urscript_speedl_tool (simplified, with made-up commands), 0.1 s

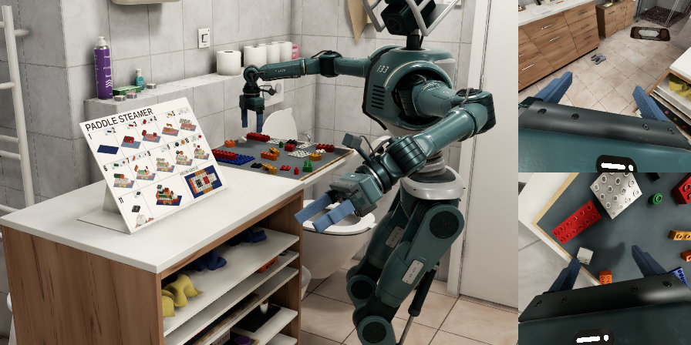R -28 552 2346, 0 100 0, 55 0 -83, 93. L 92 407 1012, -83 47 -30, -19 25 95, 110. Base. Camera 1506, 0 30 95, 100 0 0

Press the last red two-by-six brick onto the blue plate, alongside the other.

right: speedl(in_tool([0.185, -0.078, 0.040, -0.03, 0.02, -0.82]), a=5)
right: rq_move(39)
left: speedl(in_tool([0.000, 0.000, 0.000, 0.00, 0.00, 0.00]), a=5)
left: rq_move(0)
set_base([0.000, 0.000, 0.00])
